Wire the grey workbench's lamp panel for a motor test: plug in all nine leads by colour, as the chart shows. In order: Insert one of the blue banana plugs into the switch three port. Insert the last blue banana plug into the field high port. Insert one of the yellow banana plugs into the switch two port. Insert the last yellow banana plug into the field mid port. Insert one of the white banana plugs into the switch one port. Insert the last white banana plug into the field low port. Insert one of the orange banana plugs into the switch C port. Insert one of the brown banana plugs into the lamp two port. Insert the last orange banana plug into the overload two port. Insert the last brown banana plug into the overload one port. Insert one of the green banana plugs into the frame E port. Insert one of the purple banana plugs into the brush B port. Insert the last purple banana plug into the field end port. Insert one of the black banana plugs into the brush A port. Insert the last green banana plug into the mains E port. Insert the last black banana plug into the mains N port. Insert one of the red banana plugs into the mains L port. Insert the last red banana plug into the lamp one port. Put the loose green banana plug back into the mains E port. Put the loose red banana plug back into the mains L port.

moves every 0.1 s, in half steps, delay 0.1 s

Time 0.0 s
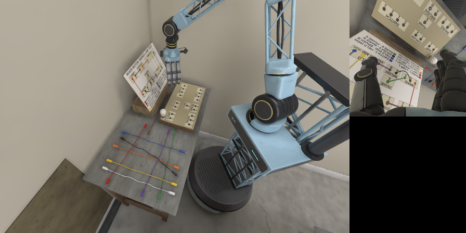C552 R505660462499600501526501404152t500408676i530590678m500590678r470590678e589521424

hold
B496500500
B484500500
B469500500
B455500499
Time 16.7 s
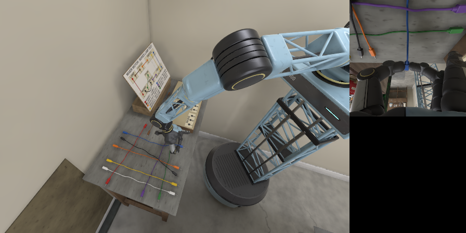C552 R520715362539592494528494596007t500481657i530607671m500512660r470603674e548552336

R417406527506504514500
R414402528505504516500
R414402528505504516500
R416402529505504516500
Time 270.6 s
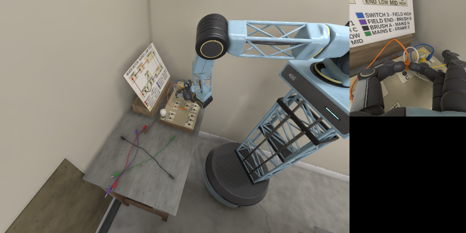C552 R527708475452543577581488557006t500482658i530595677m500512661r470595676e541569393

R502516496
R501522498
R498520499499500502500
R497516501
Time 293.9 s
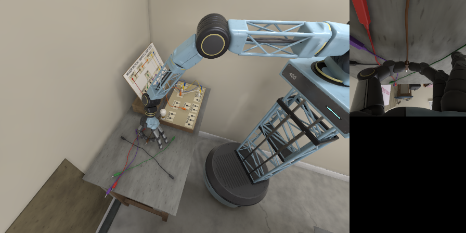C552 R474725374492590457595494470006t500482657i530609668m500512660r470597676e541565393

Ri500492505
Ri500492505m500493496
Ri500491504
hold
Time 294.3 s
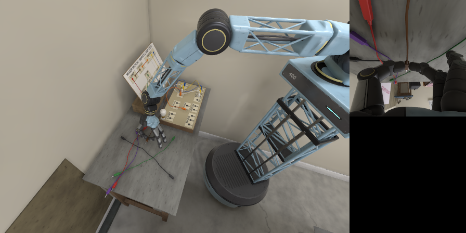C552 R474724374492590457595494470007t500482657i530600674m500512660r470594677e541564393

Ri500495502
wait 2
R497492492498496499500
R495480484497492501500
R489464468495484502500
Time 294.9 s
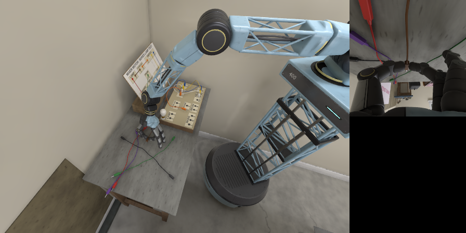C552 R474723373493590456596493472007t500482657i530595676m500512660r470594677e541563392

R485448454492476503500
R476428436488468501500t500504498m500492496r500501500
R473414426488462501500
R473406421489456499500t500505498m500491495
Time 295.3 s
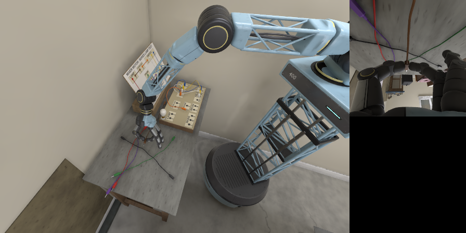C552 R471711363501587450599493490007t500482657i530595676m500512660r470595676e540558387

R473400421489454499500t500506497m500490494
R473394428492454498500t500507497m500488493
R479390436496456498500m500487493
R484384447501454498500t500508496m500486492
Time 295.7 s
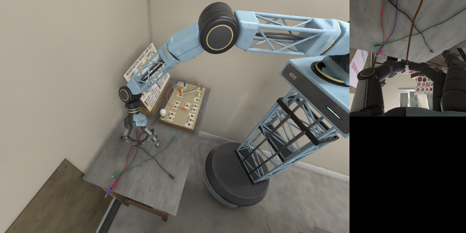C552 R466690347517584449597493522006t500482657i530595676m500512660r470595677e540554378

R489376456503454499500
R494374468506454501500
R502374474507454504500
R515374479507452504500
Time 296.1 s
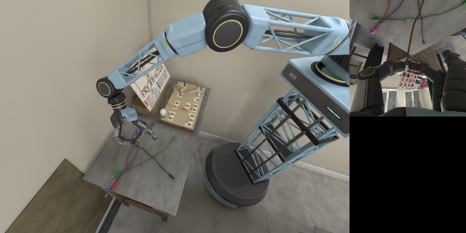C552 R465665339531586459586493551006t500482657i530595676m500511660r470595677e542543368

R528376485509452505500
R544384493511452505500e535396430
R557392498512454508500e548384419
R570406499511456510500e560378421
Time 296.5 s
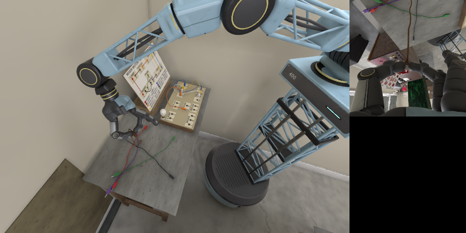C552 R471641337538590476565493576006t500482657i530595676m500511660r470595677e549522356

R580420502512458513500
R587438506512458513500
R596458506512458515500
R601476504511458519500
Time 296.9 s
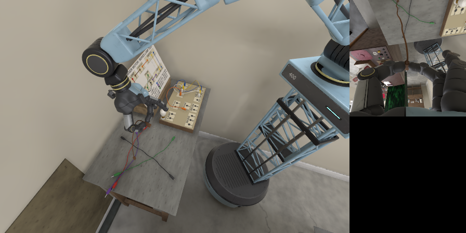C552 R487627339533594493541493591006t500482657i530595676m500511660r470595677e564497346

R607494505510460521500
R611510507509462522500
R608532512510468525500
R605546517508474529500
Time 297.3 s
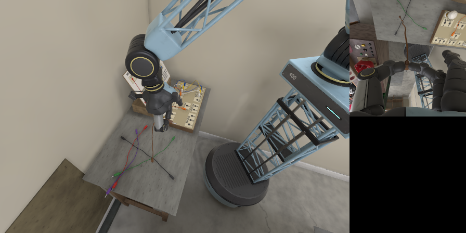C552 R509627340518598505515492599006t500482657i530595676m500511660r470595677e582478341

R593564529507480530500
R575576542504488531500
R551588555503494533500
R530592565505496534500
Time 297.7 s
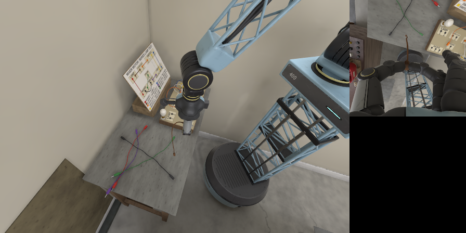C552 R525640347496600509505492600006t500482657i530595676m500511660r470595677e587473340

R516592575505498534500
R502588584504498536500
R494584596503500538500e419564558
R487580601503500538500
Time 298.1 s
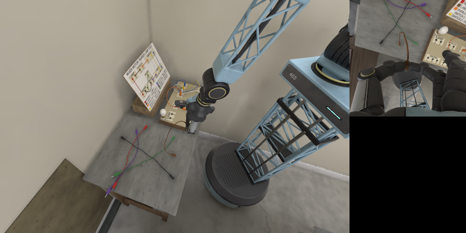C552 R527658363472595511504490599006t500482657i530595676m500511660r470595677e574483347

R483578604503502538500
R480576606505506538500
R481574605505508538500e418618555
R481570600505510538500e426626550
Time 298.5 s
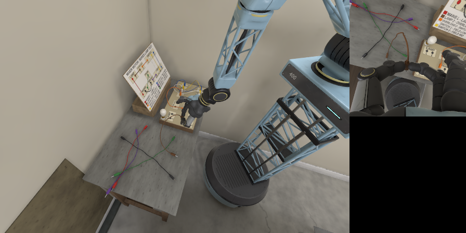C552 R522673383449585513509490599006t500482657i530595676m500511660r470595677e557503359

R483566597506510537500e435632545
R483564595507512535500e443636543
R483564592509510536500e450640542
R482564589509510536500e459646542
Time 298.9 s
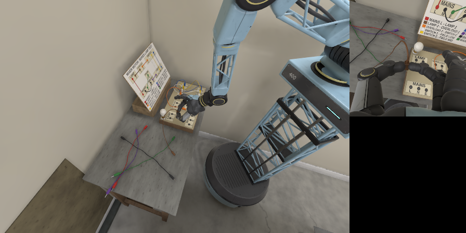C552 R517686402431570520518490598006t500482657i530595676m500511660r470595677e545528368

R485564587509510536500e468646542
R485564582510510534500
R488564572510508530500
R489562557508508524500
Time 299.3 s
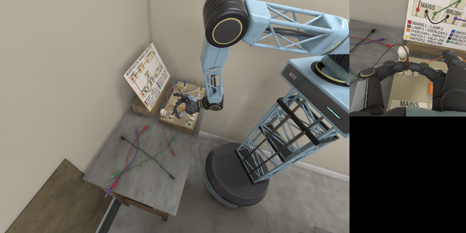C552 R513698419419552527526490596006t500482657i530595676m500511660r470595677e540556377

R493552537505506516500
R496540521
R500526509503502504500
R501516503t500506497i500499501m500491495r500499500
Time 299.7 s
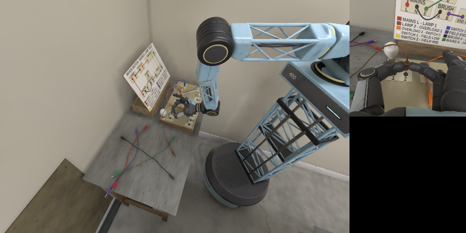C552 R511707425415543531529490595006t500482657i530595676m500511660r470595677e540569380

R500508500t500504498m500494497
Re500502496
hold
hold
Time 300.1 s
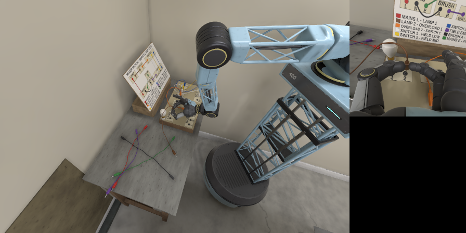C552 R512708425415542532530489595007t500482657i530594677m500512660r470594677e540570380

hold
hold
hold
R503508499499500502500
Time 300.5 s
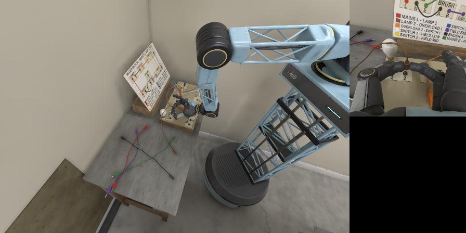C552 R512708425415542532530489595007t500482657i530594677m500512660r470594677e540570380

R503518499
R503522499499500502500
R500520500
R497516501
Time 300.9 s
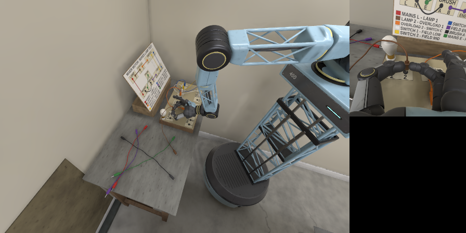C552 R512711425415541532530490595007t500482657i530594677m500512660r470594677e540574381

R497514501
R500510500
R500508500
R500504500
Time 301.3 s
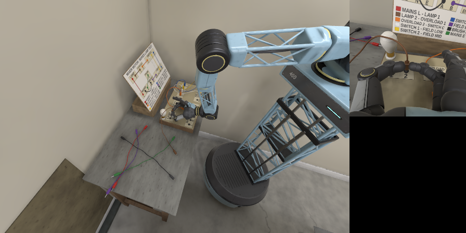C552 R512714425415541531530490595007t500482657i530594677m500512660r470594677e541576381

R500502500
hold
Ri500501499m500492496r500501500
Rt500505498m500490495
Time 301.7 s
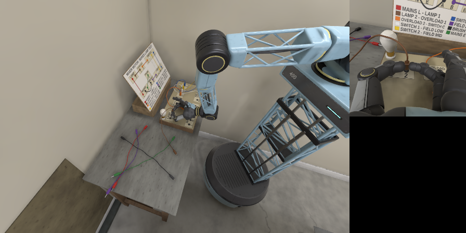C552 R512714425415541531530490595007t500482657i530594677m500512660r470594677e541576381

Rt500506497m500489494
Rt500507497m500488493
Rt500508496m500487492
Rm500486492
R500500500496500491500t500505498i500499501m500490495r500499500
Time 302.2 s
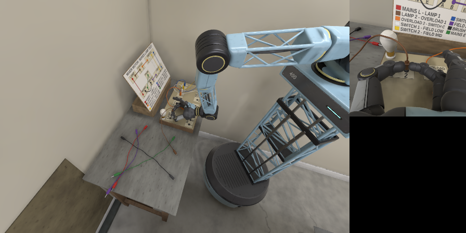C552 R512714425415541531530490595006t500482657i530595676m500512660r470595677e541576381

R500500500491502478500t500503499m500494497e496450496
R499500502487504464500t500504498m500493496
R499500502482506455500m500491495
R498498504481506450500t500506497m500490495
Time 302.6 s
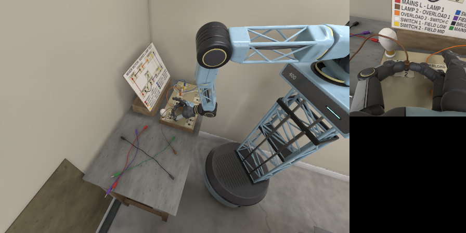C552 R512715425424557530530491595006t500482658i530594677m500512660r470594677e540562382

R501498503480504447500t500507497i500500499m500488494r500501500
R502498501480504447500t500507496m500488493
R502498501481504450500t500508496m500488493
R501498503480504452500i500501500
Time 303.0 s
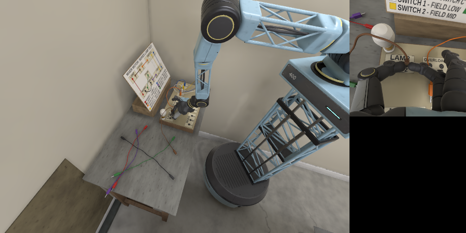C552 R512716426449583523530492595005t500483657i530594676m500511660r470595677e542543389

R501500503480504452500
R498500504481504453500
R498500504481504453500
R499502502482504455500
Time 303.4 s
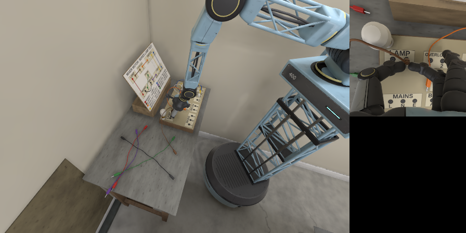C552 R513716426479597514531493595005t500483657i530595676m500511660r470595677e545536401

R500506504485502463500
R501512503490500475500
R502516501493500487500
R500516500
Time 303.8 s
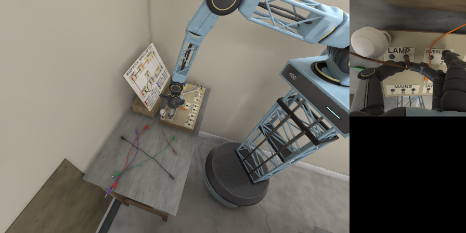C552 R513717426501600507530493595005t500483657i530595676m500511660r470595677e546538409

hold
hold
hold
hold
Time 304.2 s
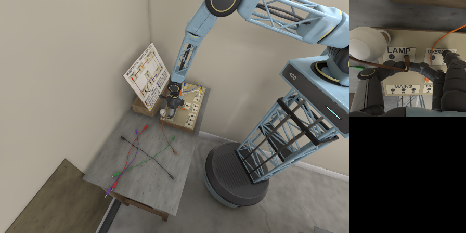C552 R514718426502600506530494595005t500483657i530595676m500511660r470595677e546539410

hold
R500502500t500506497m500491496
R500496500t500502499m500497499
R497486501t500499500m500501500
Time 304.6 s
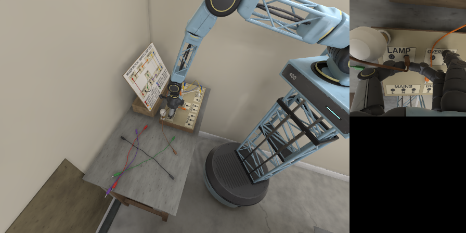C552 R514718426502600506530494595005t500483658i530595676m500511660r470595677e546539410

R495476502
R489474504t500498500m500502500
R487482504t500498500e504486502
Rt500496500i500507497m500505500r500507496e501498503
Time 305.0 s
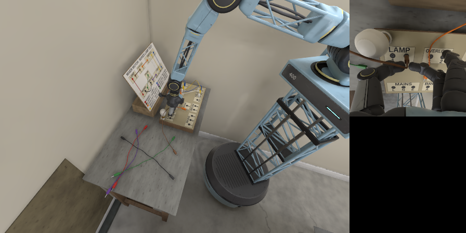C552 R512714427502600506530494595007t500482658i530595676m500512660r470595677e547535410

Rt500498500i500517491m500505500r500517491
Rt500499500i500519489r500517490
Rt500501500i500516490r500516490
Ri500514490m500501500r500512491
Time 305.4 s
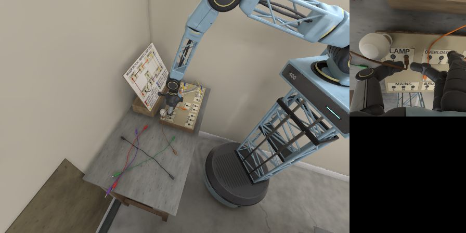C552 R512713427502600506530494595014t500479658i530611668m500517660r470610668e547535410

Ri500511491r500512491
Rr500508493
Ri500504496
Rt500502500m500498500
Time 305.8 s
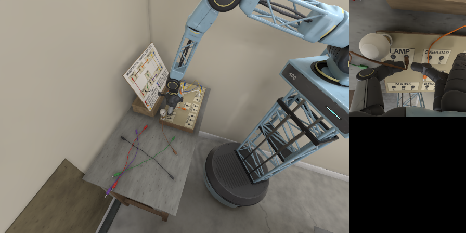C552 R512713427502600506530494595014t500480658i530621660m500517660r470623659e547535410

R500498500t500505500m500495500
Rr500501499
Rt500504500m500495500
Rt500504500m500495500
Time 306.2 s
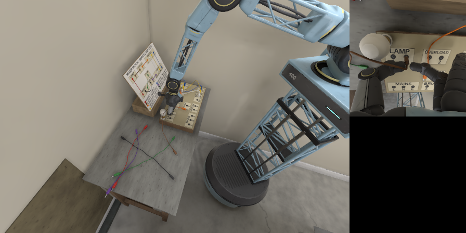C552 R512713427502600506530494595006t500484658i530620661m500513660r470624657e547535410

Rm500495500
Rt500504500m500495500
Rt500502498m500495497r500499501
Rt500508495i500501499m500486491r500494505
Rt500513492i500497503m500479486r500493506
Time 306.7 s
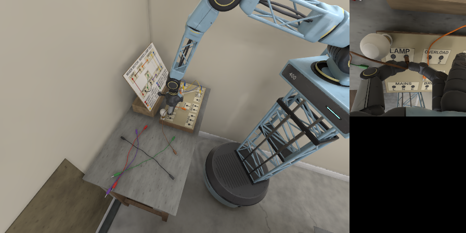C552 R512713427502600506530494595001t500486658i530620661m500510661r470624657e547535410

Rt500514492i500494505m500477485r500492506
Ri500493506r500492506
R500502500t500514491i500493505r500492506
R500508500i500494504m500477484r500492505
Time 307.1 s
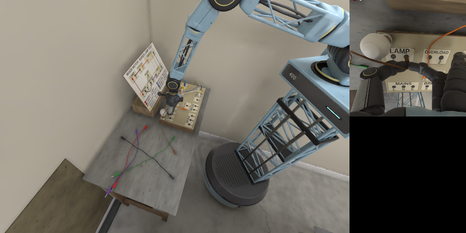C552 R512713427502600506530494595000t500486658i530613667m500509661r470615665e547535410

R500512500i500494504r500492505
R502516501i500494504r500492505
R502518501i500494503r500492505
R502522501r500492505
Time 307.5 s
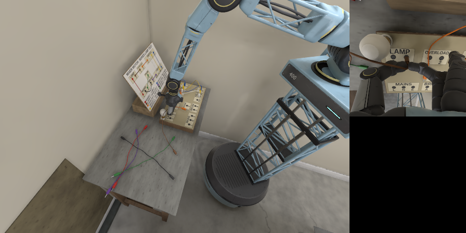C552 R511714427501600506530494595000t500486658i530606671m500510660r470605671e547536411

R500524500501500498500i500497501r500492504
R500522500i500495503r500494503
R502526501i500494503
hold
